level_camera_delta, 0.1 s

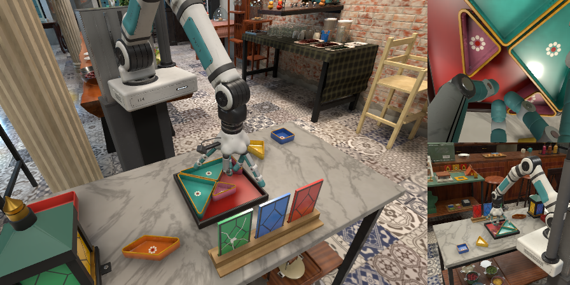R 36 473 560, -1 100 3, 40 -2 92, 13, tips 0 -13 146, 105 -34 136, 9 12 147, -9 12 147, -104 -34 136. Camera 540, -2 55 83, 100 4 0

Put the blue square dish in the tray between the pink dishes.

R538500539498511501501t500499501i507498494m500501500r500500500l493498493
